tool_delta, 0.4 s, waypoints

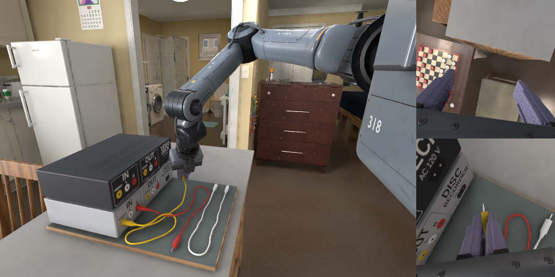R -85 350 651, -18 87 46, 93 -1 37, 10. L -313 24 -72, -18 94 29, 95 23 -19, 94. Base. Camera 428, 0 32 95, 100 0 0

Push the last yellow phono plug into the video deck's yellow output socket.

R486470456525499456490 L500500500 B500500500
